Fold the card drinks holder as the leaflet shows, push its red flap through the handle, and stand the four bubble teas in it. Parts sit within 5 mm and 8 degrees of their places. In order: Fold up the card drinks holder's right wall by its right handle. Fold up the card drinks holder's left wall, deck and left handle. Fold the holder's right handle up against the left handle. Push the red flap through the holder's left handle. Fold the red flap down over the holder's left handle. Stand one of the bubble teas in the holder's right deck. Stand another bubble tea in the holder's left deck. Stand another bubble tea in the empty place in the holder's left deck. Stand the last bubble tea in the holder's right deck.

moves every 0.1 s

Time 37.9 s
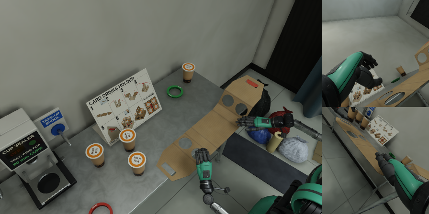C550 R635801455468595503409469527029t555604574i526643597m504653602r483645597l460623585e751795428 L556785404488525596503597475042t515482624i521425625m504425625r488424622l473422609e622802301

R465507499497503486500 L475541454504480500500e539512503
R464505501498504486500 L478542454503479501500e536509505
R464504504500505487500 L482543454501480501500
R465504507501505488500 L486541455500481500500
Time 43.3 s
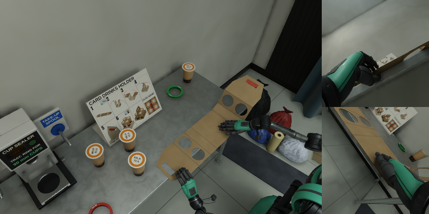C550 R616812457490599504407489535030t555604574i527644597m504654601r482645597l460623585e722796433 L531807392455521586509598481017t515470624i521436625m504440625r488439622l472435609e627805315

Lt500496500i500504500m500505500r500505500l500506500
Lt500495500i500504500m500505500r500506500l500506500
Rm501486513 Lt500495500i500505500m500505500r500506500l500506500
Lt499495500i500505500m500506500r500506500l500506500
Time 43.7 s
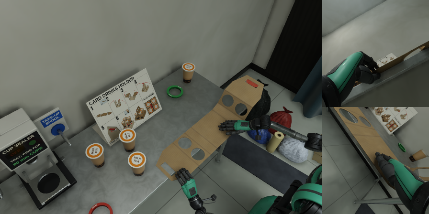C550 R616812457490599504407489535030t555604574i527644597m504654601r482645597l460623585e722796433 L531807392455521586509598481005t516464625i521442625m504446626r488446622l472443610e627805315

Lt499495500i500505500l500505500
Rm501486513 Lt500495500i500505500
Lt500500499i500505500m500500499
Lt501492497i500503499m500503498r500504499l501503500
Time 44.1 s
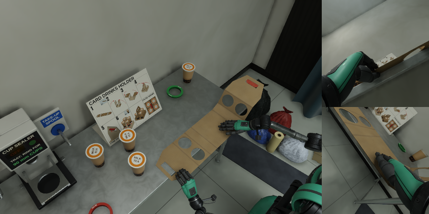C550 R616812457489599504407489535030t555604574i527644597m504653602r482645597l460623585e722796433 L531807392455521586509598481001t515463625i521447626m504447626r488448622l472447610e627805315

Rm501486513 Lt502479492i499508496m500507497l501504500
Lt504467485i499513493m501510495r501504498
Lt504465482i499515492m501511495r501505497
Rm501487514 Lm501511494r501506497
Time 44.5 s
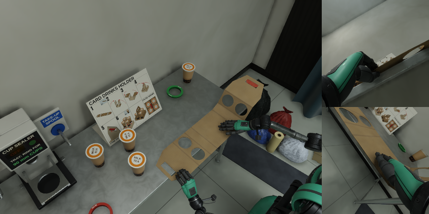C550 R616812457489599504407489535030t555604574i527644597m504653602r482645597l460623585e722796433 L531807393454521586509598481000t515460624i521448624m504448626r488449622l473451610e627805315

R502508499 L500491501496500503500t504467483r501505498
R502509499m501486514 L501478502491500509500
R501510499 L502470503488500513500
Rm501482516 L503469504487500514500e492495477
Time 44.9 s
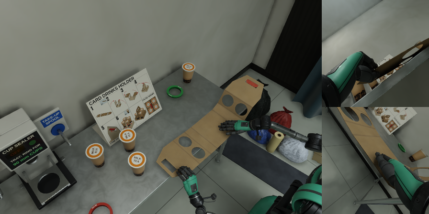C550 R616813457489599504407488535030t555604574i527644597m504654601r482645597l460623585e723796433 L532798393451525583495595468000t515460624i521448624m502449625r488450622l473451610e626805311

Rm501484515 L505468505486500513500
Rm501485514 L506466507486500513500
R502509500m501486513 L508463509487500514500
L510462511487500514500
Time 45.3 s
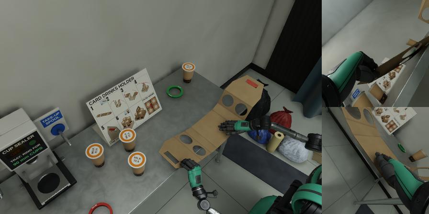C550 R616813457489599504407488535031t555604574i527644597m504654601r482645597l460623585e723796433 L535784396445530578476584451000t515460624i521448624m502449625r488450622l473451610e621801301

L513462513487500513500e475479469
Ri500498502m501485514 L514463514487500513500
L516465516486500514500
Ri500498501m501484514 L517466518486499514500
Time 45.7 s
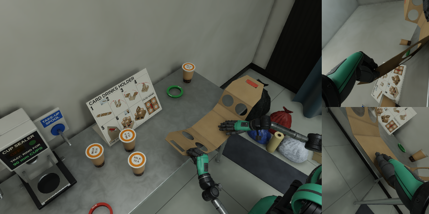C550 R616813457489599504407488535030t555604574i527643597m504654601r482645597l460623585e723796433 L541769402439533572461566436000t516460624i521448624m502449625r488450622l473451610e608790288

Ri500500499m501484514 L517471518488499512500
L515478516490500510500e462436479
Rm501484515 L515481514492501510500e479467496
L517483516491501510500t503467483m502511494e495507514
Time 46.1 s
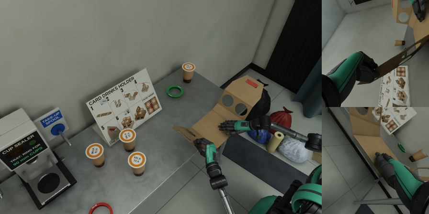C550 R616813457489599504407488535030t555604574i527643596m504654600r482645597l460623585e723796433 L548759409434532568451549428000t515460624i521448624m502449625r488450622l473451610e594768280

L518483518488500511500e499524526
Ri500500501 L520485521487499513500
Rm501483516 L522487523487500514500
L523490524486500514500i499514493m504512493
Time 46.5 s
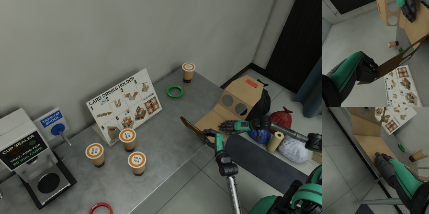C550 R616813457489599504407488535030t555604574i527644597m504654601r482645597l460623585e723796433 L557752416427530562444525421000t515460624i521448624m501449625r488450622l473451610e592775292

L524493524486500514500
Rm501483517 L525496525486500514500
L526499526486500513500
L528502527489500511500
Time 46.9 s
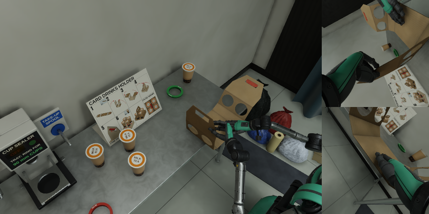C550 R616813457488599504407488535030t555604574i527644597m504654602r482645597l460623585e723796433 L567750426421526556442498419000t515461624i525450624m502449625r488450622l473451610e587775306

Rm501484515 L531506530493501507500
L533513532t503466482r501506497
L533520533500500499500
L529526528504500495500t504465482l501502499e521526525
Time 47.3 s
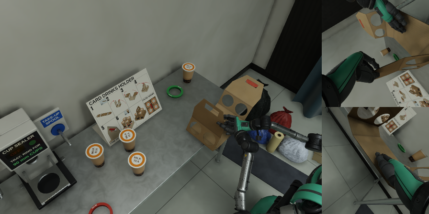C550 R616813457488599504407488535030t555604574i527644597m504654602r482645597l460623585e723796433 L580755438420525555442493419000t514462625i525452623m502449625r488449622l472449610e589779321

L522529521507500492500
L511527512509500489500
L503521504512500487500
L498518499514500485500
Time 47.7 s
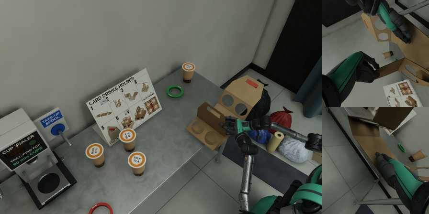C550 R616813457488599504407487535030t555604574i527644597m504654602r482645597l460623585e723796433 L585765442424529559442512419000t514462625i525452623m502449625r488449622l473450610e597789323

Rm501483515 L496519497514500484500t506464481m503513493
L495520497514499484500
L495522497514499484500m502511494
Rm501483515 L501513502m498506497
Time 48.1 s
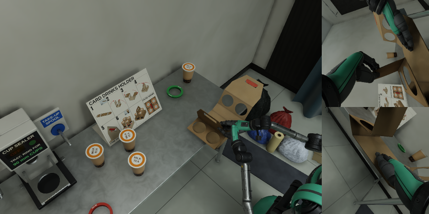C550 R616813457488599504407487535030t555604574i527644597m505653602r482645597l460623585e723796433 L584773441431533564447538424000t514462625i525452623m507450625r488449622l473450610e606796316

L510497510499500501500t506464481m497505498l502503499
Rm501483515 L518485517492500509500m498506497r501507496
L522481521489500512500i495511494m500509495
L522483521488500512500
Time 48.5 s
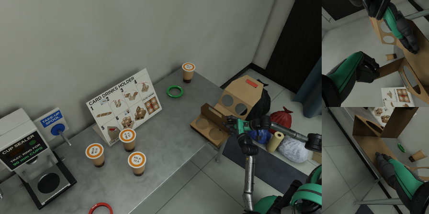C550 R616813457488599504407487535030t555604574i527644597m505653602r482645597l460623585e723796433 L591766448426530561443522420000t514462624i524451623m505450625r488449621l473450610e605795325

L521485520487500512500
L506485506493500506500t507464481m499508496r501506497
L483483485503500497500
Rm500483515 L465486468510500489500
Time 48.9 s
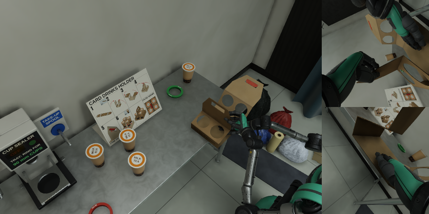C550 R616813457488599504407487535030t555604574i527644597m505653602r482645597l460623585e723796433 L590760447425529559443515419000t514461624i524450623m504449625r488449621l474451609e601790332

L459492463512500487500t507464481i495513494m500510495l502502499
L469497472509500491500e498501463
Rm500483515 L485499488504500496500
Lt507464481i493515492m503511494l500500499
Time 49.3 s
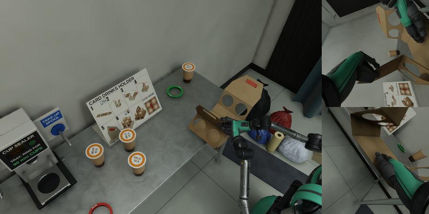C550 R616813457488599504407488535030t555604574i527644597m504653602r482645597l460623585e723796433 L580758438429532563444530422000t515461624i526451624m502450625r488450621l475452609e599790317

L500501501500499500500
Rm500483516
Li496514493m497505498l499499500
Li496513493l498498501
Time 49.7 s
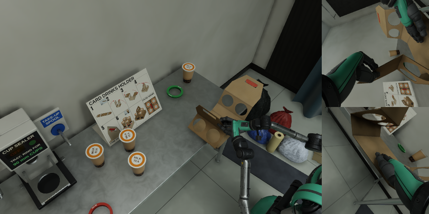C550 R616813457488599504407488535030t555604574i527644597m504654602r482645597l460623585e723796433 L580758438428531562445530422000t515461624i519450624m506449625r488450621l474452608e599790317

R502507500 Li498511494m497506497
R501498500 Li501508496m499509495
R501486500 Li499511495m500510494
R501474500
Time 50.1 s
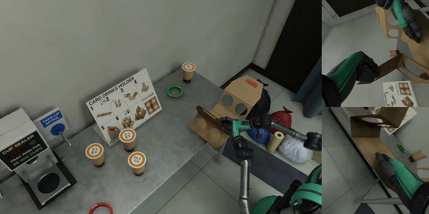C550 R616809457491600503407490535025t555604574i527644597m504643612r482645597l460623585e722795434 L580758438428531562445529422000t515460624i521448624m504449625r488450621l473450609e599790317

R504466498m500487510 L499500501m501511494
R514464491m500502498 Li499514494
R526468485m500512490 Lt506467482i498516493r500502499
R535474481m500513489 Lt505467482i498518492m503511494
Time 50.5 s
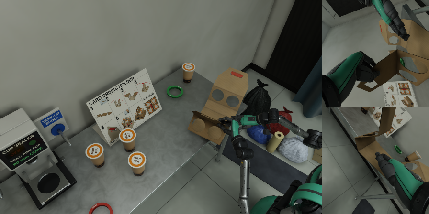C550 R624795453493600502407492535025t555604574i527644597m504644611r482645597l460623585e721793437 L580758438428531562445530422000t517458624i518446625m502451624r488454619l473450609e599790318

R535481482m500510491
R522490489m500507493 Lt504469483i503515494m503511494r500499501
R508497495 Lt501470483i502517492m503509495
Li502519491m502507496
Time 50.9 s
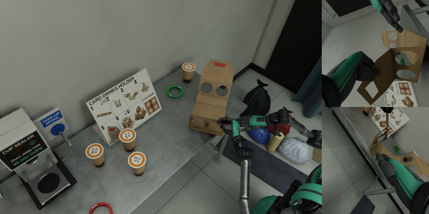C550 R631791448493600502407493535030t555604574i527644597m504653603r482645597l460623585e727793437 L580758438428531562445530422000t520456623i517444625m503453623r488453620l473450609e599790318

hold
Rm500500499 Lt499471484i503518493m502507496
Rt503499502i500498502 Lt498472484i504518492m501505497
Rt519482512i498490510m500494505r501498503
